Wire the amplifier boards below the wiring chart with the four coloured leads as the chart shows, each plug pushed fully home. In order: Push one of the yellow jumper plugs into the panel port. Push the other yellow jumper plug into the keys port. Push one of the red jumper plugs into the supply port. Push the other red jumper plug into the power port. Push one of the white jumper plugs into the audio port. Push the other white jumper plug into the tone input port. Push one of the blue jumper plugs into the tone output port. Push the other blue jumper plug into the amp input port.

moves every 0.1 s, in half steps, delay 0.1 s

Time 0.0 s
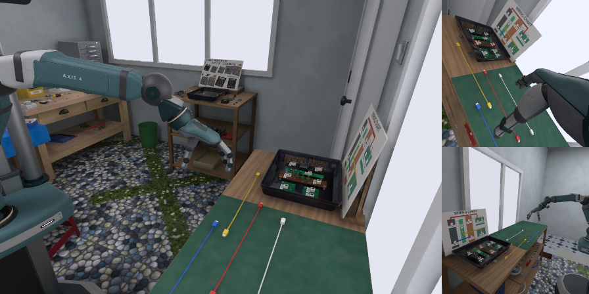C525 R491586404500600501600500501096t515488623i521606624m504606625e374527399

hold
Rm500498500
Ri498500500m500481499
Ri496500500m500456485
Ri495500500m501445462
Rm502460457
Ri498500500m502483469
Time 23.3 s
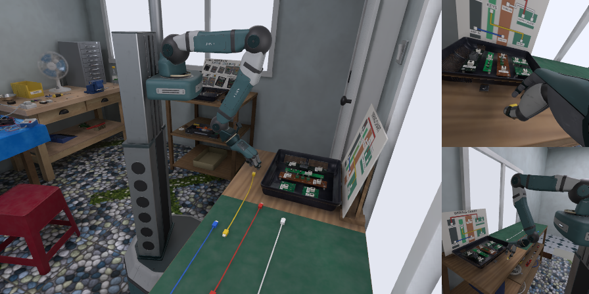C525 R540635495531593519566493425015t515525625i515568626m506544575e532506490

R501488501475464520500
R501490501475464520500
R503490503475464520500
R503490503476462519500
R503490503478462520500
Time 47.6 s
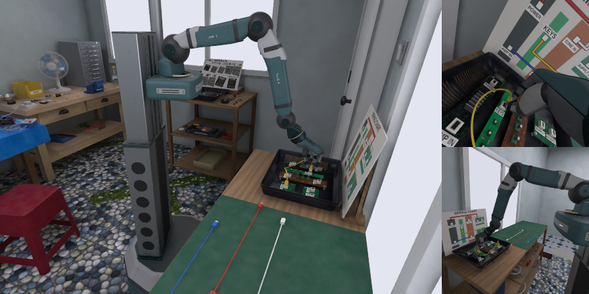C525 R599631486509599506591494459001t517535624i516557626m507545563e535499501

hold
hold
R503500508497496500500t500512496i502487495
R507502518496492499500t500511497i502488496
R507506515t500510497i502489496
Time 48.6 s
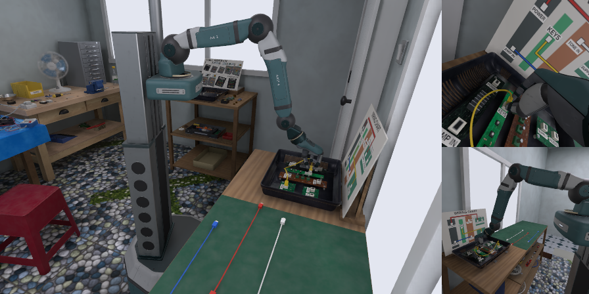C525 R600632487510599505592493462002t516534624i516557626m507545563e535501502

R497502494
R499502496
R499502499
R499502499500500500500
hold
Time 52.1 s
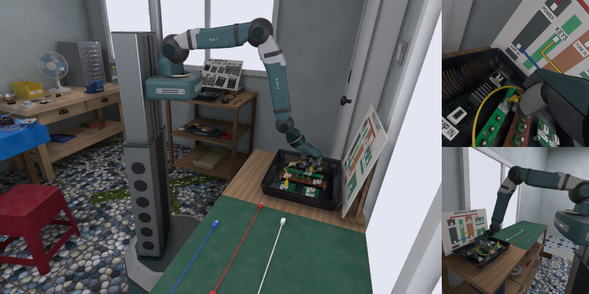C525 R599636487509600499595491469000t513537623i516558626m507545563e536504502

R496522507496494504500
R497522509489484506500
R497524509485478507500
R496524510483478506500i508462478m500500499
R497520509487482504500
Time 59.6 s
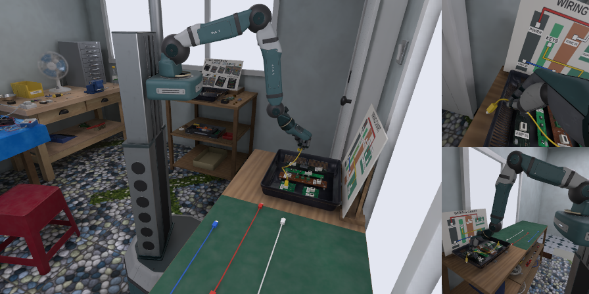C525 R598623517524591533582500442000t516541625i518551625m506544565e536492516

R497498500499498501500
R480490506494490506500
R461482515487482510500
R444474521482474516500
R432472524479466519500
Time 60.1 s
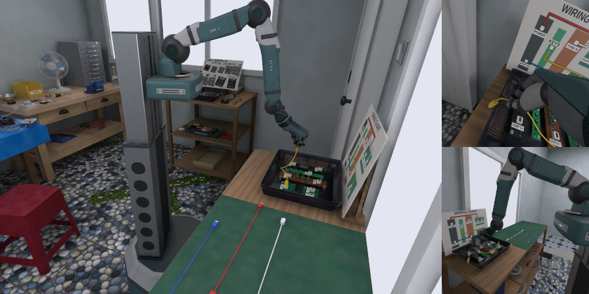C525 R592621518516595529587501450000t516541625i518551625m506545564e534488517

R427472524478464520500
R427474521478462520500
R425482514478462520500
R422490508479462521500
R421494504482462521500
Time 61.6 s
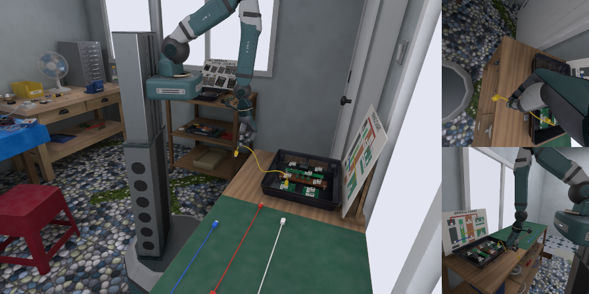C525 R523618504465586463576550542000t516541625i518551625m506545564e522470508

R440524422496476516500
R442526419499478516500
R447526417500480514500
R448526416502480513500
R452526414502480510500
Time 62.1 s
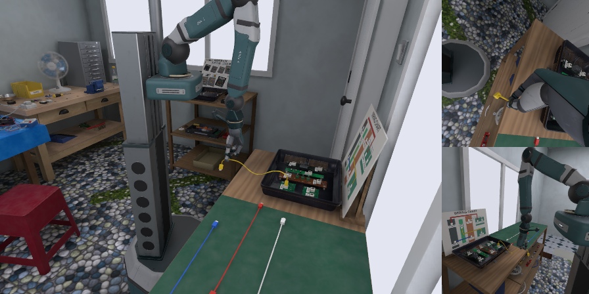C525 R508625482462580454558559555000t516541625i518551625m506545564e517477485

R461530411502482507500
R469532411503482506500
R476534415503482506500
R482536424503484503500
R489534451
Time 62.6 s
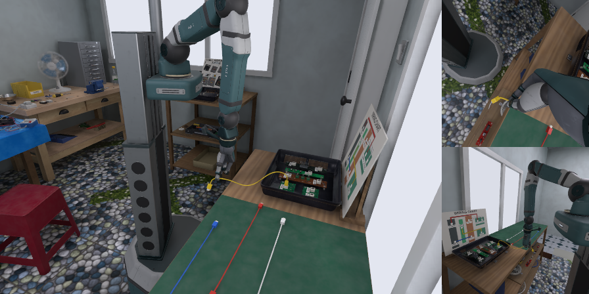C525 R501633461466580451546560565000t516541625i518551625m506545564e508484469

R497530475
R500518492499498499500
hold
hold
Rt500509497
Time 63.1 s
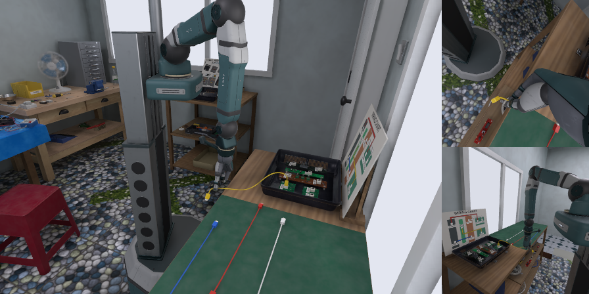C525 R500638456467580449544560567000t516541625i518551625m506545564e506490463

hold
hold
Rt500508498i500494498m500500501
Rt499499499i499502500m500499504
Rt499489500i497516502m500498508
Rt500485499i498519501m500499508
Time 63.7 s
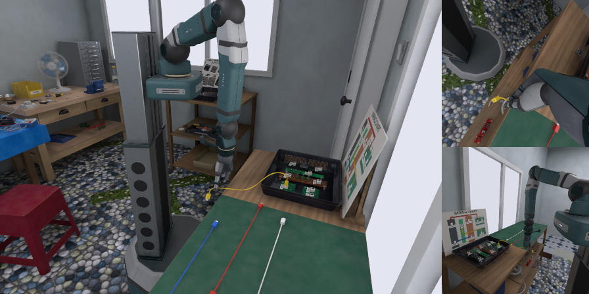C525 R500638456467580449544560567000t515539625i517551625m506544567e506490463

Rt500486499i498522500m500500506
Rt500493499i499510498
Rt500498500i500502498
hold
Ri500498500
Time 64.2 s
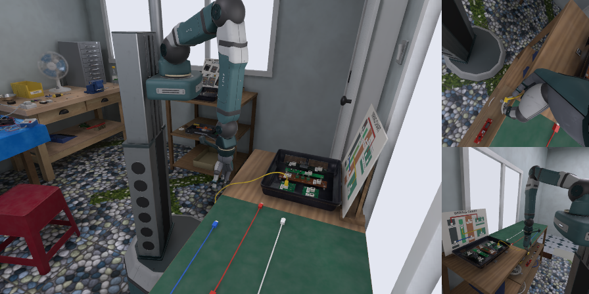C525 R500638456467580449544560567016t515525624i515570625m506543574e506490463

hold
hold
hold
R501492501
R504476504500498500500
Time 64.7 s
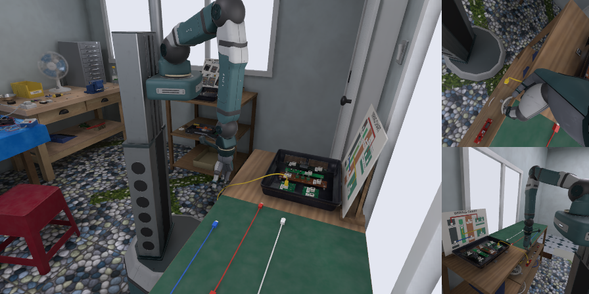C525 R500638456467580449544560567016t515525624i515569626m506543574e506490464

R506464508500496500500
R504462510500496500500
R502470507
R500486503
hold
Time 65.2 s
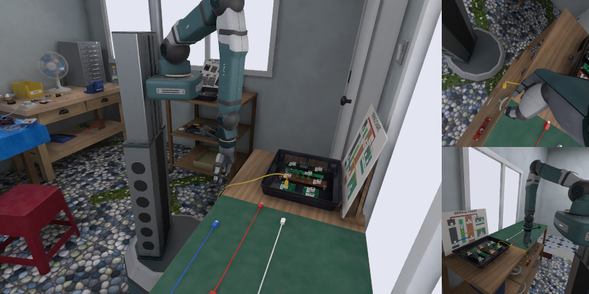C525 R501630458469580448542560568016t515525624i515569626m506543574e505482467

hold
hold
hold
hold
hold
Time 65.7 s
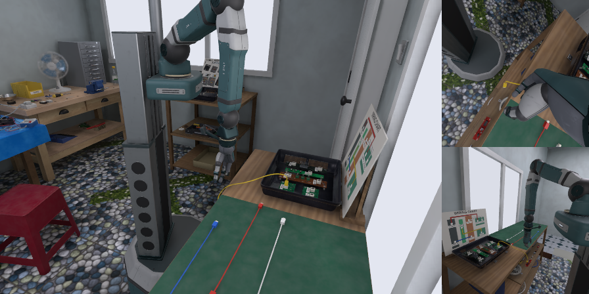C525 R501630458468580449542560568016t515525624i515569626m506543574e505482467

B494500500
B480500501
B466500501
B461500501
R497498500500498500500 B466500500
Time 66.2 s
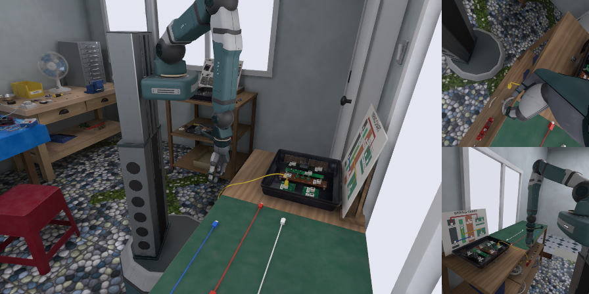C525 R491630459469580449542560568016t515525624i515569626m506543574e493482468

B479500500
R506502500
hold
hold
hold
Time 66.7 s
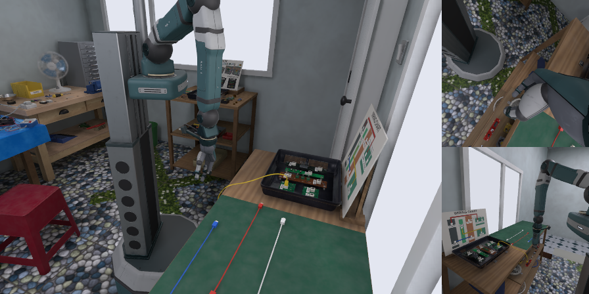C525 R484630459469580448541560568016t515525624i515569626m506543574e487482469

hold
hold
hold
R504510510491506492500
R506518520481512482500
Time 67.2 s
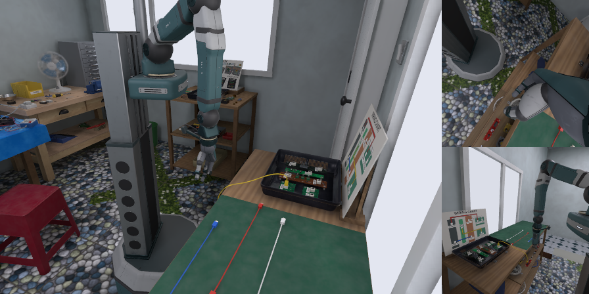C525 R484630459469580448543561567016t515525624i515569626m506543574e488483469

R510524527476516476500
R512528531476520471500
R513530532476520468500
R515530534477518463500
R515532534478518462500
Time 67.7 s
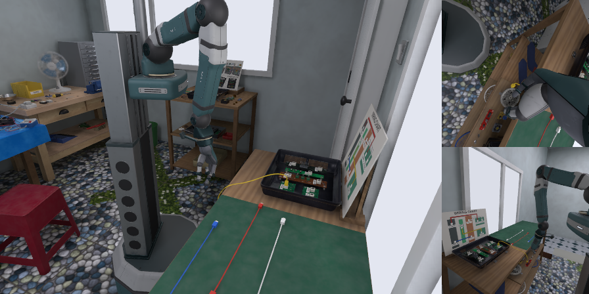C525 R486636465478574437565560547016t515525624i515569626m506543574e495492469

R513530532481518459500
R512530534483516458500
R512532534485514458500
R516536530487510456500
R520544522487508456500
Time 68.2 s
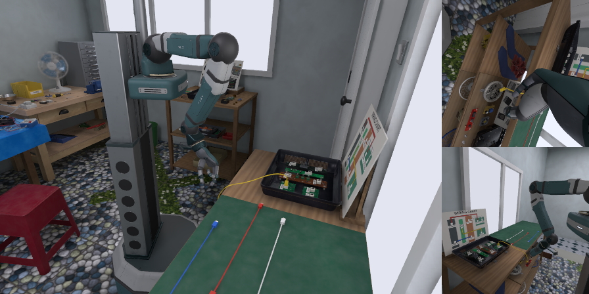C525 R490644473493569428590536526016t515525624i515569626m506543574e503519472

R524562510484504459500
R530572495481502462500
R531560486486502469500
R530542484491502477500
R518522490
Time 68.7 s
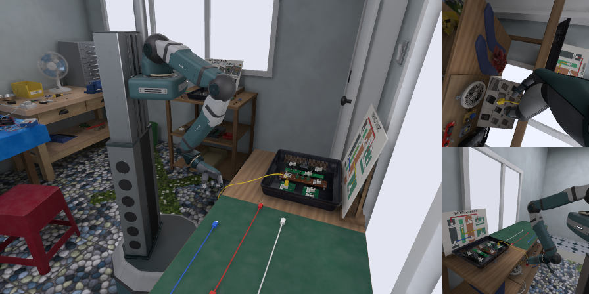C525 R498660473513557419598503519016t515525624i515569626m506543574e502552479

R507506499500500497500
R501500501
hold
R501502499
R503506489503504497500
R505512480506510494500
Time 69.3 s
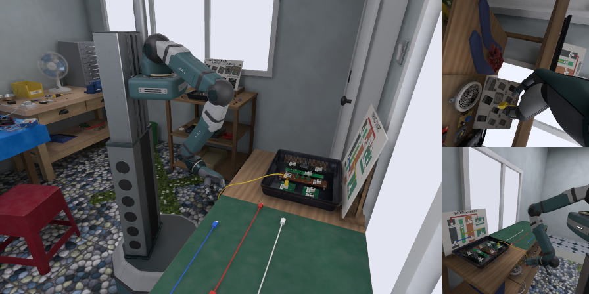C525 R500662472515556419598500518016t515525624i515569626m506543574e501553479

R504516476506510494500
R504516476504508496500
R504512482503506497500
R501508487
R499506493500502500500
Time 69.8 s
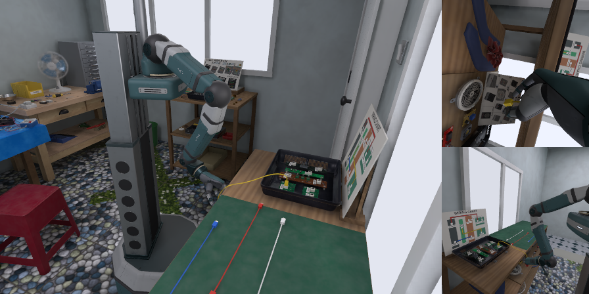C525 R501666467511559420599495510016t515525624i515569626m506543574e498554476

hold
hold
hold
hold
hold
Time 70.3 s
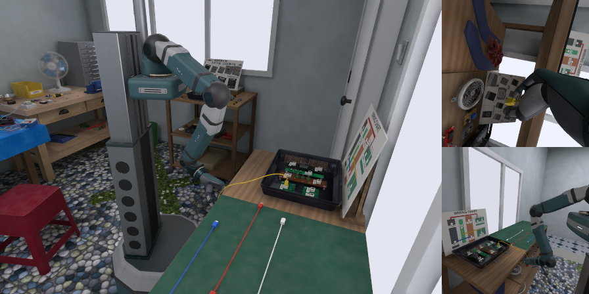C525 R501666466510559420599495510016t515525624i515569626m506543574e498555476

R500498500t500505500i500494500
hold
Ri501493500
Rt500504500i501493500
Rt500504500i501494500
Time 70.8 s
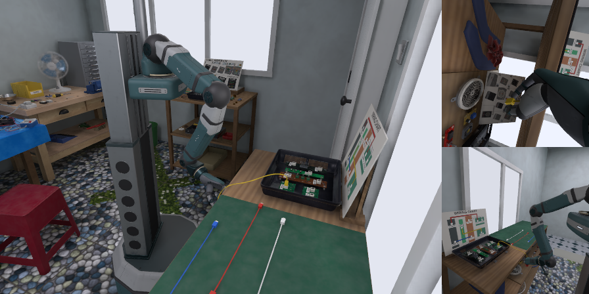C525 R501666466511559420599495510008t515530624i516562626m506543574e498555476

Rt500504500i501493500
Rt500504500i501493500
Rt500503499i500495498
Rt500507497i501492496m500500497
Rt501512496i502489495
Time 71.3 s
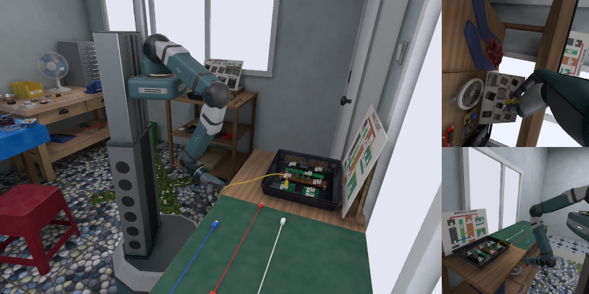C525 R501666466511559420599495510003t515532625i516556626m506543574e498555476

Rm500500497
R494496500501502501500t501513496i502488495m500500497
R479482502507506504500t501513496i502487495m500500497
R468462505514510508500m500500497
R475428506524512507500t502514496m500500497
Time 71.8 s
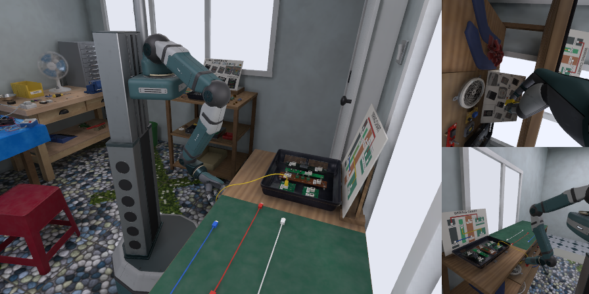C525 R498664466507562422600497507002t515533624i516556625m506544569e498549473

R489398509530514504500
R513386513533512501500m500500497
R534388517533510498500
R551394522533506498500m500500497
R567406526530504498500
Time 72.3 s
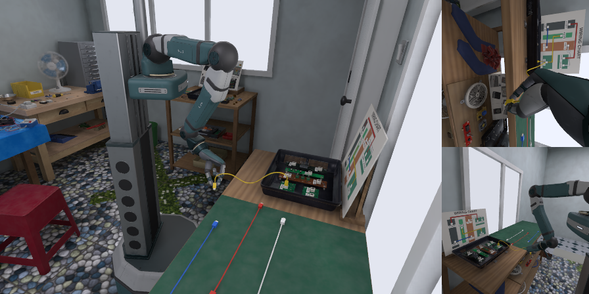C525 R500637471498582442600499496001t515533624i517556625m506544565e505509474

R584426529528500497500
R599442533527498498500m500501499
R608452536524498498500t501514496i502485495
R609456537524502498500
R611462536525506497500
